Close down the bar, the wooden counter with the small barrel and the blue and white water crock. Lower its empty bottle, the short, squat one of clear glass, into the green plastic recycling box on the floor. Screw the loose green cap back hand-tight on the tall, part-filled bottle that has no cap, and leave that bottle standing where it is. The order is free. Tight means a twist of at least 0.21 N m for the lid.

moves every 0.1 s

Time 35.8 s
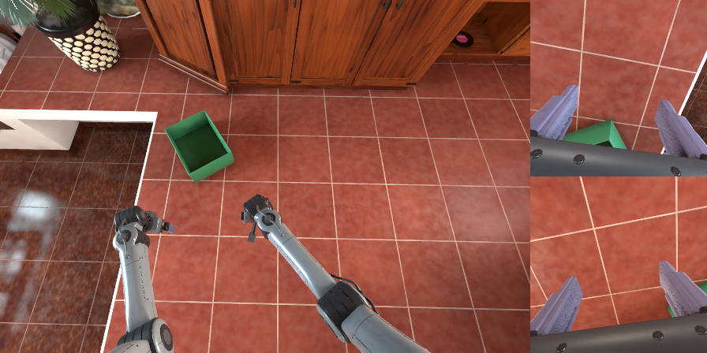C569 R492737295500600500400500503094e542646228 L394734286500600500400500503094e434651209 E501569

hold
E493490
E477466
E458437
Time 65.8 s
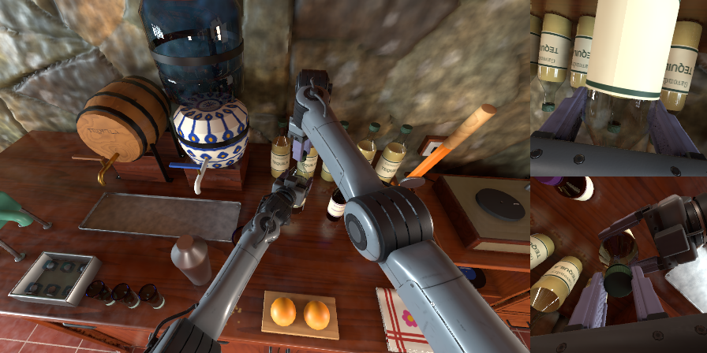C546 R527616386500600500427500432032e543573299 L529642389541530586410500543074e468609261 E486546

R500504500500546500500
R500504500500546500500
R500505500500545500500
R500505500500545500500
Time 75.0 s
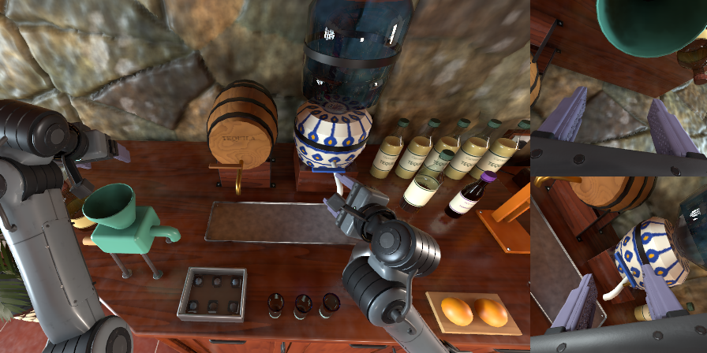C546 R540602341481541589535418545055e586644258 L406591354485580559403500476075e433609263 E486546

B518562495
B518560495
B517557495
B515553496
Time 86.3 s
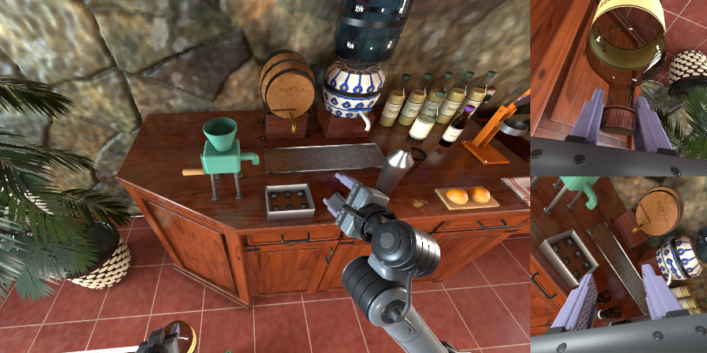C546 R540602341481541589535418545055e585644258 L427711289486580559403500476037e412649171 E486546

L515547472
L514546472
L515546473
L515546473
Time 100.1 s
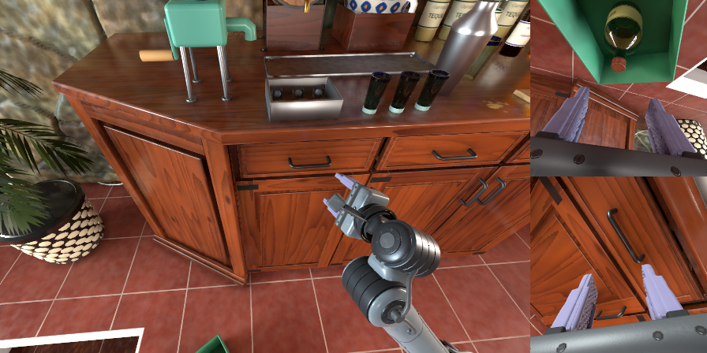C546 R540602340481541589535418545055e586644258 L454742223486580559403500476069e425639138 E486546

done
